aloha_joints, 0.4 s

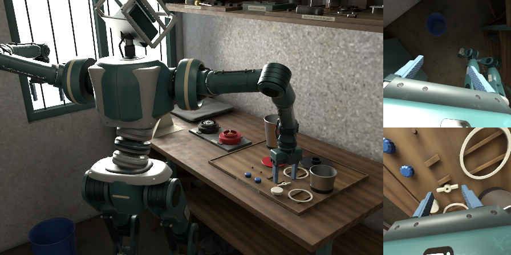R joints 62 123 -112 114 -95 43 -42, 107 -552 45, -1 0 -100, 55 -84 0, 68. L joints 56 131 -56 129 111 -82 13, 196 475 285, -1 0 -100, 17 -99 0, 110. Torso joints 398. Base. Camera -1211 -536 779, 90 23 -38, 24 -97 -3
[0.978, 2.285, -0.975, 2.257, 1.936, -1.435, 0.232, 1.00, 1.087, 2.138, -1.960, 1.994, -1.659, 0.742, -0.742, 0.62, 0.398, 0.000, 0.000, 0.000]

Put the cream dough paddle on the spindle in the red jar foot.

[0.978, 2.285, -0.974, 2.257, 1.936, -1.436, 0.232, 1.00, 1.087, 2.130, -1.969, 1.987, -1.663, 0.732, -0.741, 0.62, 0.398, 0.000, 0.000, 0.000]
